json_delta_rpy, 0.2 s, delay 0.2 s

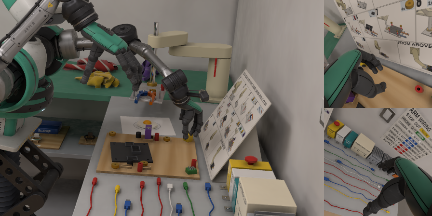R 396 -472 388, 0 0 -100, 100 0 0, 96, tips 15 -12 123, 21 106 124, 4 106 125, -13 107 122, -28 104 102. L 595 33 94, -2 0 -100, -54 -84 1, 28, tips 15 -26 124, 24 -68 125, 6 -68 125, -10 -41 66, -21 -39 59. Base. Camera 566 -1638 713, -4 95 -31, 99 7 8

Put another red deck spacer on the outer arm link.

{"left": {"position": {"x": 5.2, "y": -22.5, "z": -12.8}, "rotation": {"roll": -0.1, "pitch": 0.0, "yaw": -1.6}}}
